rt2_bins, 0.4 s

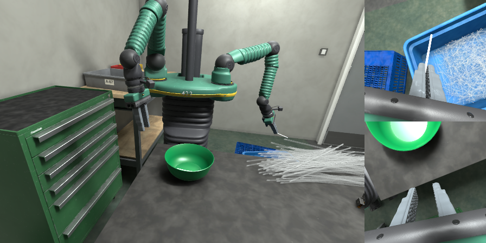R 495 -153 982, 4 17 -98, 96 -27 0, 30. L -41 613 758, -13 54 -83, 86 -36 -37, 3. Base. Camera 1182 52 1310, -92 -6 -39, -9 100 4

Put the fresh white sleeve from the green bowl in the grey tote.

0 145 199 107 140 125 147 185 108 113 60 135 117 178 242 128 128 128
